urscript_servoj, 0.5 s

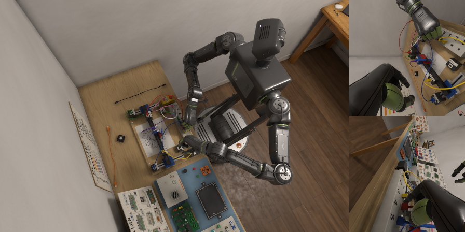R joints 33 25 -59 119 22 -58 -20, 436 33 62, 60 3 -80, 13 98 13, 2, tips 9 36 123, 15 61 126, 7 45 63, -10 43 55, -22 42 51. L joints 79 63 -72 111 89 -46 -57, 529 191 236, 67 0 -74, 0 100 0, 10, tips 15 -29 124, 15 -65 126, 7 -44 75, -10 -40 66, -21 -39 60. Torso joints 459. Base. Camera 728 442 1424, -18 -34 -92, -91 41 3
servoj([0.5769, 0.4397, -1.0280, 2.0738, 0.3832, -1.0157, -0.3447]) # right
rq_move(251) # right
set_thumb([0.009, 0.036, 0.123]) # right
set_index([0.015, 0.061, 0.126]) # right
set_middle([0.007, 0.045, 0.063]) # right
set_ring([-0.010, 0.043, 0.055]) # right
set_little([-0.022, 0.042, 0.051]) # right
servoj([1.3803, 1.1001, -1.2521, 1.9448, 1.5590, -0.8039, -0.9971]) # left
rq_move(228) # left
set_thumb([0.015, -0.029, 0.124]) # left
set_index([0.015, -0.065, 0.126]) # left
set_middle([0.007, -0.044, 0.075]) # left
set_ring([-0.010, -0.040, 0.066]) # left
set_little([-0.021, -0.039, 0.060]) # left
set_torso([0.459])
set_base([0.000, 0.000, 0.0000])

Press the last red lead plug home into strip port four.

servoj([0.5508, 0.4385, -1.0267, 2.0668, 0.3544, -1.0127, -0.3259]) # right
rq_move(255) # right
set_thumb([0.017, 0.053, 0.118]) # right
set_index([0.019, 0.039, 0.118]) # right
set_little([-0.021, 0.041, 0.051]) # right
servoj([1.3807, 1.0979, -1.2523, 1.9419, 1.5596, -0.8049, -0.9980]) # left
rq_move(227) # left
set_base([0.000, 0.000, 0.0003])
